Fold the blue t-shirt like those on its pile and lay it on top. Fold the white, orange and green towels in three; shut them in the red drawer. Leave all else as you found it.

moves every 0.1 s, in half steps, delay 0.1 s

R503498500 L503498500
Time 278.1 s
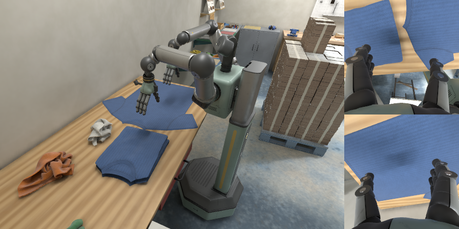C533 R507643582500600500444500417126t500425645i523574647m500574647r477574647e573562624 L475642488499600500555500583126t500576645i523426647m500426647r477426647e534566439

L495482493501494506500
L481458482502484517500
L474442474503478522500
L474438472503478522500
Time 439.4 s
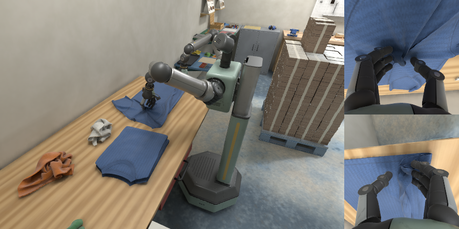C533 R527684653492600503590509458043t500469645i523529647m500530646r477529647e593589688 L462682551483598510439497421041t500530645i523471647m500471647r477471647e492589475

Rt500494500
Rr500504500
hold
hold
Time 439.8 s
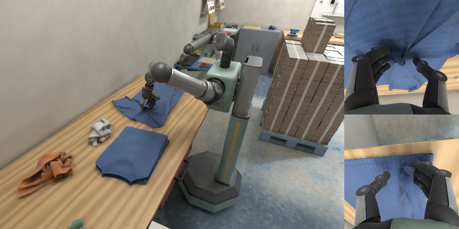C533 R527685653492600503590509458054t500464645i523535647m500535646r477535647e593589688 L462682550483598510439497421054t500537645i523465647m500465647r477465647e492589475

R493476502 L494478498
R485456506 L484456498
R482452506498510499500 L481450498498500496500
R479452507498522496500 L480452497496500492500
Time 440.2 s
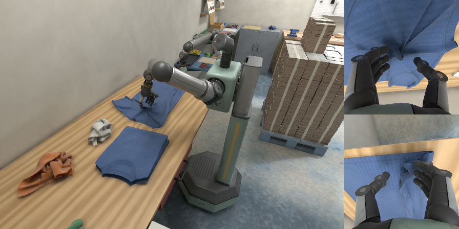C533 R524679654492600503590509457055t500463645i523535646m500535646r477536647e593587687 L459676550483598510439498421055t500537645i523465647m500465647r477464647e493588475

R479456507498530496500 L478458495496500489500
R481458505497532495500 L478462493494500488500
R483458505497534495500e483478479 L479464491493500487500e503478535
R483460505497534495500e482478478 L479466491493500487500
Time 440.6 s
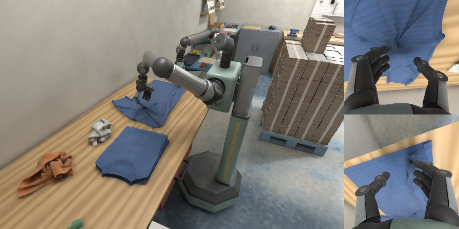C533 R519669656496600502578504438055t500463645i523535646m500535646r477536647e590583684 L454668549492600506439500421055t500537645i523465647m500465647r477464647e494584478

R483462505497534495500e481480479 L479470488494500488500
R485468503498530496500e482478478 L480474489495500491500
R492480501500518497500e488486486 L489486491495500493500
Re494496495
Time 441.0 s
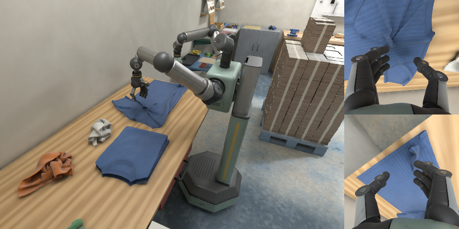C533 R516662657500600500562500421055t500463645i523535646m500535646r477536647e587578679 L450662547501600502439502421055t500537645i523465647m500465647r477464647e494580485

hold
L503498500
hold
hold
L498500493500486500500t500503500i500497500m500497500r500497500
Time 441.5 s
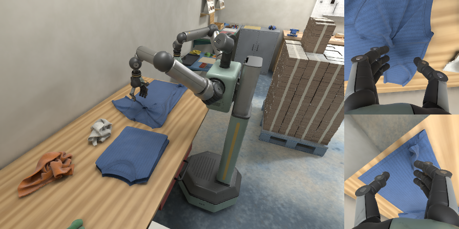C533 R516661657500600500561500421055t500463645i523535646m500535646r477536647e587578679 L450662546502600501439502421055t500537645i523465647m500465647r477464647e494580487

L494500485500470500500t500502500i500498500m500498500r500498500e501500496
L494502482500464500500t500505500i500495500m500495500r500495500e501500493
L495502483499466502500t500501500i500499500m500499500r500499500e498506493
L494504485499466502500t500504500i500496500m500496500r500496500e495510493
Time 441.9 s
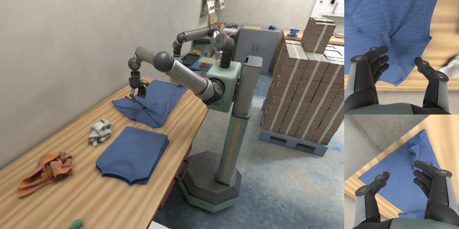C533 R516661657500600500561500421055t500463645i523535646m500535646r477536647e587577679 L449662544502600502454502411059t500539645i523462647m500462647r477462647e495580485

L493506487500464500500t500502500i500499500m500499500r500499500e495512493
L494506485500464500500t500505500i500495500m500495500r500495500
L496508486500466500500t500502500i500499500m500499500r500499500
L496508486500466500500t500504500i500496500m500496500r500496500e498502496
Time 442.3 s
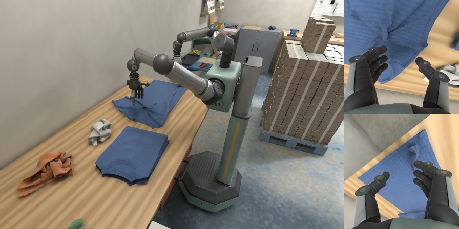C533 R516662657500600500561500421055t500463645i523535646m500535646r477536647e587578679 L447664541501600502479502402065t500542645i523460647m500460647r477459647e494582483

L496510486500464500500t500502500i500499500m500499500r500499500e503496500
L497510488499464502500t500505500i500495500m500495500r500495500
L497512488499466502500t500502500i500498500m500498500r500498500
L496512489500466500500t500504500i500495500m500495500r500495500
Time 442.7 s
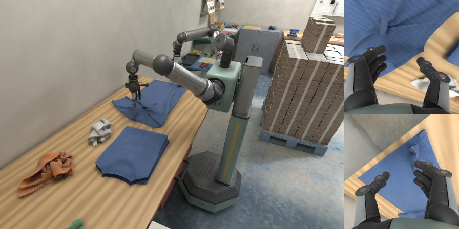C533 R516662657500600500561500421055t500463645i523535646m500535646r477536647e587578679 L445666538500600501507501400071t500545645i523457647m500457647r477457647e494582482

L496514489500466500500t500502500i500498500m500498500r500498500
L497514490500466500500t500505500i500495500m500495500r500495500
L499514492500464500500t500502500i500499500m500499500r500499500e494508498
L498514493499464502500t500505500i500496500m500496500r500496500
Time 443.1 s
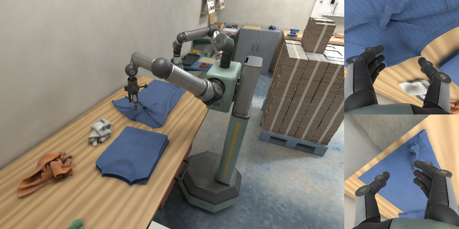C533 R516661657500600500561500421055t500463645i523535646m500535646r477536647e587578679 L444669536500600501532501405078t500548645i523453647m500453647r477453647e492586479

L498514493499466502500t500502500i500499500m500499500r500499500
L499516492500466500500t500505500i500496500m500496500r500496500
L498516493500466500500t500501500i500499500m500499500r500499500
L499518494500466500500t500504500i500496500m500496500r500496500
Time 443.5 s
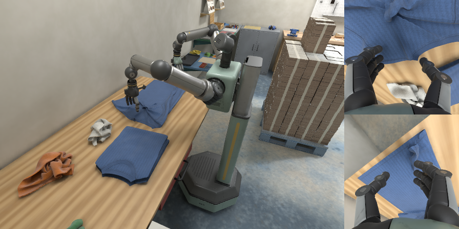C533 R516661657500600500561500421055t500463645i523535646m500535646r477536647e587577679 L443673534500600501557501418084t500552645i523450647m500450647r477450647e491588478

L501518496500466500500t500501500i500499500m500499500r500499500
L501518496499468502500t500504500i500496500m500496500r500496500
L501518496499474502500t500507500i500493500m500493500r500493500
L501522496500486500500t500510500i500490500m500490500r500490500
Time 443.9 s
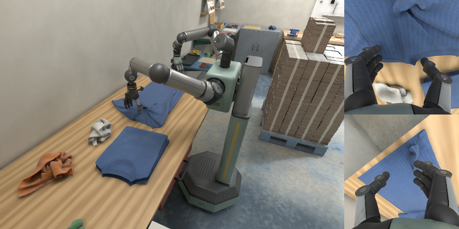C533 R516661657500600500561500421055t500463645i523535646m500535646r477536647e587577679 L443677533500600500576501435089t500554645i523447647m500447647r477447647e490591477

L501528496t500512500i500489500m500489500r500489500e494512501
L501530498t500512499i500489499m500489499r500489499e496510502
L501528498502500501500t500510499e493512502
L501528498t500506500
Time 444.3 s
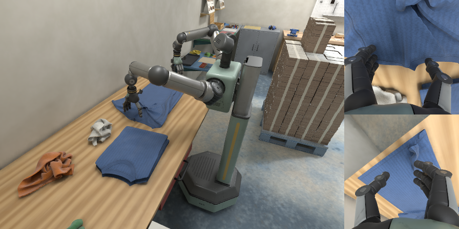C533 R516661657500600500561500421055t500463645i523535646m500535646r477536647e587578679 L442683533500600500580501440113t500566645i523435647m500435647r477435647e489594477

L502526497t500502500i500498500m500498500r500498500
L503516500500500500500
L503504500
hold
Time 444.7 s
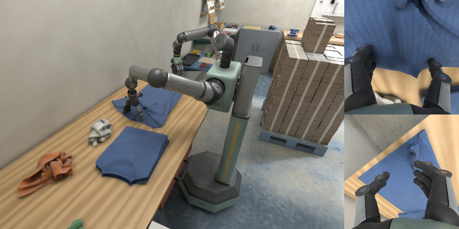C533 R516661657500600500561500421055t500463645i523535646m500535646r477536647e587577679 L442689532499600501580501440123t500571645i523431646m500431646r477430646e488597476

hold
L498500496t500501499
L496500492i500499500m500499500
L497500490t500502500r500499500
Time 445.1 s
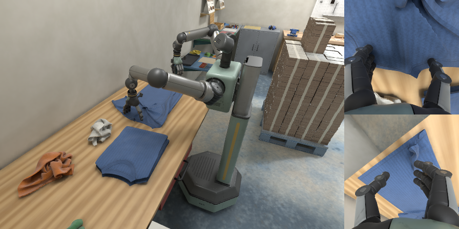C533 R516661657500600500561500421055t500463645i523535646m500535646r477536647e587577679 L442689532499600501580501440123t500571645i523430646m500430646r477430647e488597476

L497498490
L496500489
L495500491i500499500m500499500r500499500
L496498492
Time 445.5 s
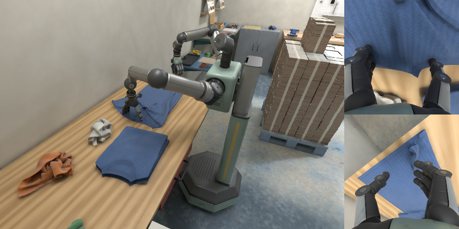C533 R516661657500600500561500421055t500463645i523535646m500535646r477536647e587577679 L441689530499600501580501440126t500573645i523429646m500429646r477429646e488597475

L496500492t500501500
L495500491m500500501r500500501
L495498491m500500501
L497498490i500500501m500500501
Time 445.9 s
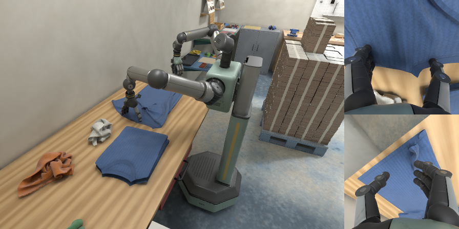C533 R516661657500600500561500421055t500463645i523535646m500535646r477536647e587577679 L440689529499600501580501440126t500574645i523428646m500428646r477428646e488597474

L497500490t500501500i500499500r500500501
L496500492r500499500
L496500492i500499500m500500501
L496500492m500499500
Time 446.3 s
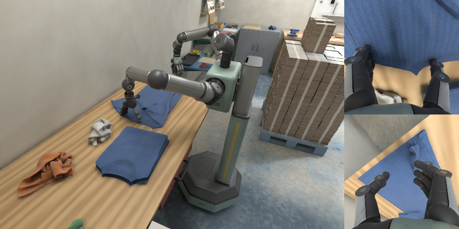C533 R516661657500600500561500421055t500463645i523535646m500535646r477536647e587577679 L439689527499600501580501440126t500575645i523427646m500427647r477427647e488597474

L495500491m500501500
L498500493t500500501m500501500
hold
Lt500499501m500501500
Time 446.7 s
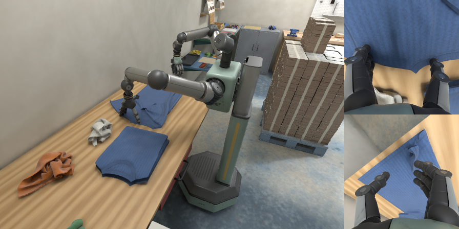C533 R516661657500600500561500421055t500463645i523535646m500535646r477536647e587577679 L437689525499600501580501440126t500576645i523426646m500426647r477426647e488598473

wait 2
Lm500502500
Li500501501
L497498495
L488496486t500499500i500502501m500501501
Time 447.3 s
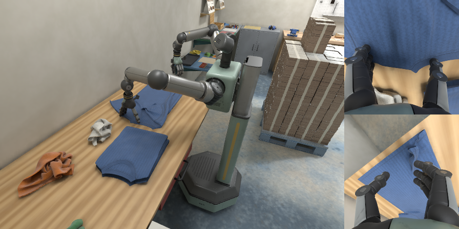C533 R516661657500600500561500421055t500463645i523535646m500535646r477536647e587577679 L437689525499600501580501440126t500576645i523426646m500427646r477426647e488598473

L488488486r500501500
L494478495i500501500r500500499
L497472507500498500500t500497500i500503500m500503500r500503500
L498472516499496502500t500497501i500501500m500502500r500501500e498482524
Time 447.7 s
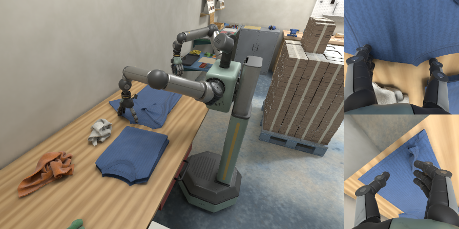C533 R516661657500600500561500421055t500463645i523535646m500535646r477536647e587577679 L435686523500600501580501440126t500574645i523428647m500428647r477427647e489597473

L495474522499496502500t500493502i500503501m500503501r500503501
L494476523500496500500t500499500i500501500m500501500r500503500
L494478521502496501500t500498499i500503500m500504500r500504500
L494478521502494501500t500499498i500503499m500503499r500503499
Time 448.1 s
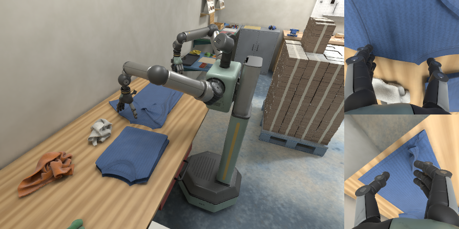C533 R516661657500600500561500421055t500463645i523535646m500535646r477536647e587577679 L433681528499600501582501443121t500570646i523431648m500431647r477431647e488594478

L495478522t500498499i500503499m500503499r500504499
L495478522500496500500t500497499i500503499m500503499r500504499
L495478522500496500500t500497500i500504500m500504500r500505500
L495478522500496500500t500496500i500505500m500505500r500506500
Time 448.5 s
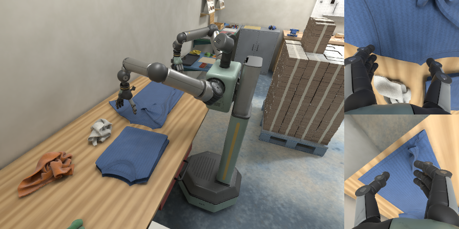C533 R516661657500600500561500421055t500463645i523535646m500535646r477536647e587577679 L432676532499600501584502446114t500567645i523435647m500436647r477436646e488592482

L495478522499496502500t500494500i500505500m500505500r500506500
L494478521500494503500t500492500i500505500m500505500r500506500
L494478521502494501500t500491500i500505500m500505500r500506500
L494478521t500493500i500505500m500505500r500505500e501486534
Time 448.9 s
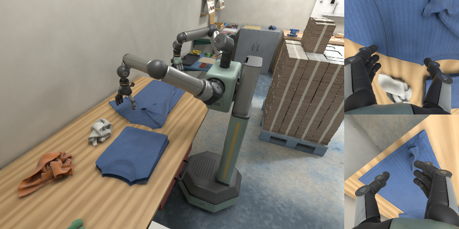C533 R516661657500600500561500421055t500463645i523535646m500535646r477536647e587577679 L430671537498600501586502449101t500560645i523441647m500441647r477443646e487590488

L495478522500496500500t500493499i500505500m500505500r500506500e503482538
L495476522i500505500m500505500
L497476520500496500500t500494500i500505500m500505500r500505500
L495478519500494500500t500499500i500505500m500505500
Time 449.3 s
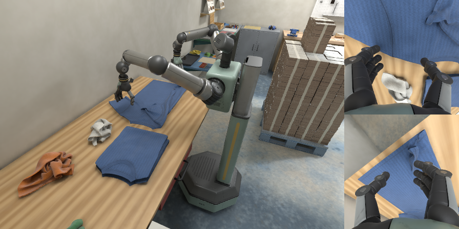C533 R516661657500600500561500421055t500463645i523535646m500535646r477536647e587577679 L428667542498600501587502451088t500553645i523446647m500447647r477449646e488587494

L496484515t500499500i500505500m500505500e503492528
Lt500499500m500503500
Lt500497500
Lt500498500i500502500m500502500r500503500
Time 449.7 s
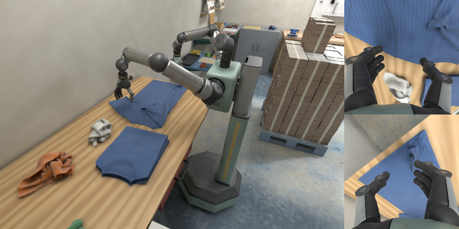C533 R516662657500600500561500421055t500463645i523535646m500535646r477536647e587577679 L428664545498600501588502453082t500552645i523451647m500452646r477452646e488585499

Lt500494500i500504500m500504500r500505500
Lt500501500i500501500m500501500r500501500
Lt500499500m500499500r500499500
L504498498
Li500499500
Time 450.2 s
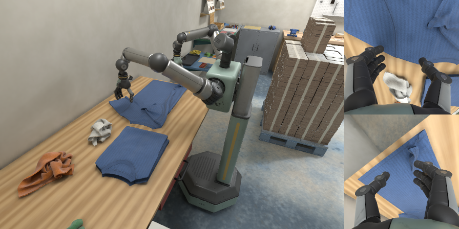C533 R516661657500600500561500421055t500463645i523535646m500535646r477536647e587577679 L428664545498600501588502453079t500549645i523453647m500453646r477453646e488585498

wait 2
B501500500
B508501500
B520502500
B532503500
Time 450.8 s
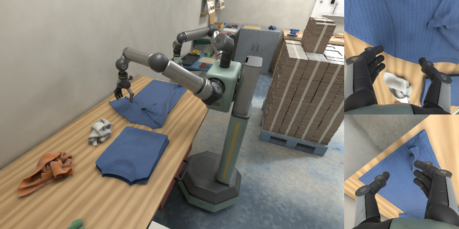C533 R515661657500600500561500421055t500463645i523535646m500535646r477536647e586577679 L427664545498600501588503453079t500549645i523453647m500453646r477453646e487585499

L493506502500500500500 B541504500
B543505501
B540505501
B532504500
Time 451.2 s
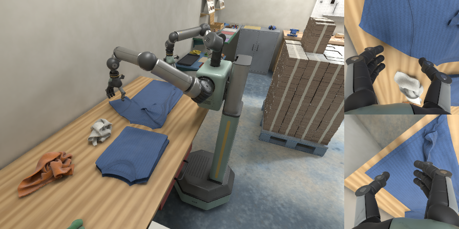C533 R498662663501600500561500421055t500463645i523535646m500535646r477536647e569578684 L410665550498600501589502454079t500549645i523453647m500453646r477453646e471585504

B521502500
B508501500
hold
hold
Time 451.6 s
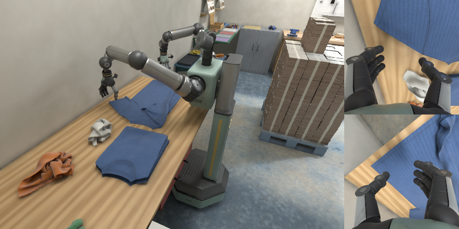C533 R488662665500600500561500421055t500463645i523535646m500535646r477536647e560577687 L400665553498600501589503454079t500549645i523453647m500453646r477453646e462585505

hold
hold
hold
hold
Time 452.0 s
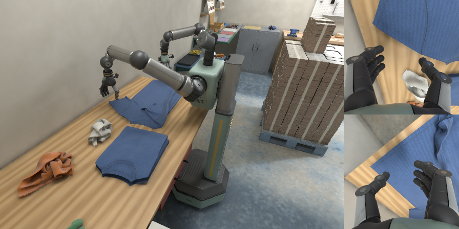C533 R490661665500600500561500421055t500463645i523535646m500535646r477536647e560577686 L402664552498600502589503454079t500549645i523453647m500453646r477453646e462585506

hold
hold
hold
R484512513500488500500t500501500 L498508516t500498500i500502500m500502500r500502500
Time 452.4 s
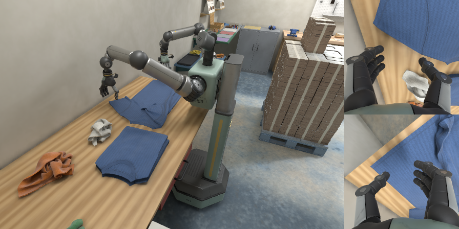C533 R489661665500600500561500421055t500463645i523535646m500535646r477536647e560577686 L401664552498600501589503454079t500549645i523453647m500453646r477453646e462585506

R467524525498476499500t500502500i500498500m500499500r500498500 L494520533500498500500i500501500m500501500
R461528530497472498500t500503500i500499500 L490524541t500494500i500503500m500503500r500504500
R461526530498470499500t500506499i500497500m500497500r500497500 L490522541502498501500t500498500m500503500
R465524528498470499500t500502500 L493520538500496503500t500496500i500505500m500505500r500506500
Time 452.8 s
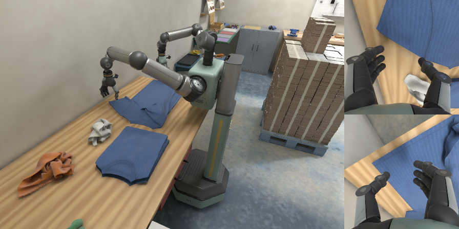C533 R483666669501600499572498430053t500464645i523534647m500535646r477535647e555579686 L400668558498600501589503454076t500547645i523454647m500454646r477455646e460588511

R464524525498472499500t500503500m500498500 L494520536t500496500i500506500m500506500
R464526525498472499500t500501500 L493520538502498501500m500505500r500505500
R465526528498472499500t500502500r500499500 L492522539502498501500t500495500i500506500m500506500r500505500
R462526528500472500500t500505499i500497500m500497500r500497500 L493520538502498501500t500492500i500505500m500505500r500505500
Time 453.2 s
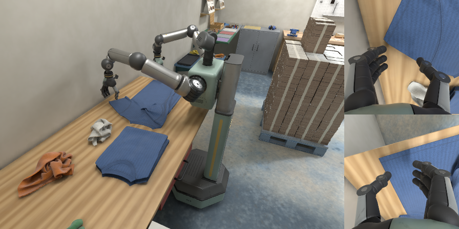C533 R475672676503600498585496448048t500467645i523532647m500533646r477533647e546582683 L398673567497600502590504456066t500543645i523460647m500459646r477460646e459592520

R464524525500474500500t500501500 L494518536502498501500t500495500i500505500m500505500r500505500
R480512515500484500500t500503500i500498500m500498500 L497510520t500495500i500505500m500505500r500505500
Rt500499500m500499500 Lt500499500i500501500m500501500r500500501
Lt500496500i500502500m500502500r500501500
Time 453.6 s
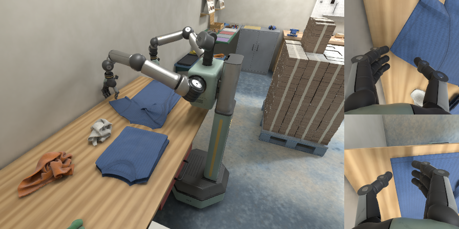C533 R468677681505600498593495464043t500470645i523530647m500530646r477530647e539584680 L395677575496600502590504458055t500537645i523465647m500465646r477466646e458595527

R504496495 L505498497t500499500r500501500
Lt500499500i500501500m500501500r500501500
Lt500495499i500503500m500503500r500503500
Lt500498500i500501500m500501500r500501500
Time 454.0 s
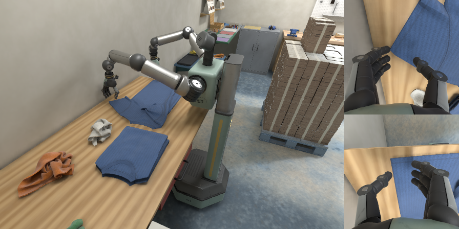C533 R468677681504600499593496464044t500469645i523530647m500530646r477530647e539584680 L396677574496600502590504458052t500536645i523467647m500466647r477467647e458595526

R502502497 L502502497t500497500i500502500m500501500r500502500
R505510497 L507510495t500500501
R507516495t500499500 L508516493t500501500m500501500
R507518495498500499500 L508518493t500501500
